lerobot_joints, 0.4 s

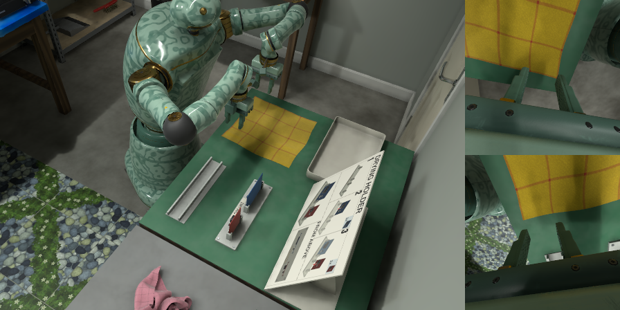R joints 128 38 -88 128 144 -112 38, 428 -120 96, 0 0 -100, 100 -1 0, 43. L joints 126 36 -86 127 -110 113 144, 428 114 97, 0 -1 -100, -100 0 0, 44. Torso joints 117. Base. Camera 862 -1012 1042, -29 60 -75, 87 49 6
{"right_j1.pos": 127.6, "right_j2.pos": 37.7, "right_j3.pos": -87.9, "right_j4.pos": 127.8, "right_j5.pos": 144.1, "right_j6.pos": -111.8, "right_j7.pos": 37.9, "right_grip.pos": 39, "left_j1.pos": 126.0, "left_j2.pos": 36.0, "left_j3.pos": -86.1, "left_j4.pos": 126.8, "left_j5.pos": -109.6, "left_j6.pos": 112.9, "left_j7.pos": 144.5, "left_grip.pos": 40, "t1.pos": 117.4, "forward.pos": 0.0, "left.pos": 0.0, "turn_left.pos": 0.0}

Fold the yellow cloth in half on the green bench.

{"right_j1.pos": 127.6, "right_j2.pos": 37.6, "right_j3.pos": -87.9, "right_j4.pos": 127.7, "right_j5.pos": 144.1, "right_j6.pos": -111.8, "right_j7.pos": 37.9, "right_grip.pos": 39, "left_j1.pos": 126.0, "left_j2.pos": 36.1, "left_j3.pos": -86.1, "left_j4.pos": 126.9, "left_j5.pos": -109.6, "left_j6.pos": 112.9, "left_j7.pos": 144.4, "left_grip.pos": 40, "t1.pos": 117.4, "forward.pos": -1.5, "left.pos": 12.2, "turn_left.pos": 0.1}
